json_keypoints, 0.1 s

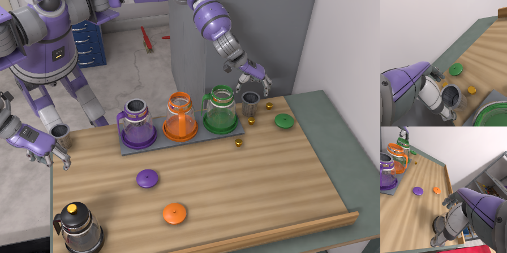R 530 -300 251, 0 0 -100, 82 57 0, 86, tips 15 -4 124, 24 97 125, 6 97 126, -10 40 66. L 642 428 119, 0 0 -100, -71 -70 0, 86, tips 15 3 124, 24 -97 125, 6 -97 126, -10 -41 66. Base. Camera 1281 -475 1125, -49 46 -74, 68 73 0
{"right": {"points": [530.0, -300.1, 371.3, 486.8, -330.2, 251.3, 573.5, -269.9, 251.4], "thumb": [15.5, -3.7, 124.2], "index": [24.0, 97.0, 125.4], "middle": [6.2, 96.6, 125.5], "ring": [-9.9, 40.1, 65.6]}, "left": {"points": [642.9, 428.2, 239.4, 604.8, 390.9, 119.6, 680.2, 465.2, 119.2], "thumb": [14.7, 3.4, 124.1], "index": [23.6, -97.5, 125.5], "middle": [6.4, -97.4, 125.6], "ring": [-10.0, -40.7, 65.5]}, "base": [0.0, 0.0, 0.000]}

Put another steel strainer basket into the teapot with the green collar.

{"right": {"points": [530.2, -299.5, 371.4, 486.8, -329.9, 251.3, 574.0, -269.2, 251.5], "index": [24.0, 97.2, 125.4], "ring": [-10.0, 40.3, 65.0]}, "left": {"points": [642.8, 428.2, 232.9, 605.0, 390.7, 113.1, 679.9, 465.2, 112.8], "thumb": [14.6, 3.4, 124.1], "index": [23.7, -96.7, 125.5], "middle": [6.5, -97.5, 125.6], "ring": [-9.9, -40.7, 65.0]}, "base": [0.0, 0.2, 0.000]}
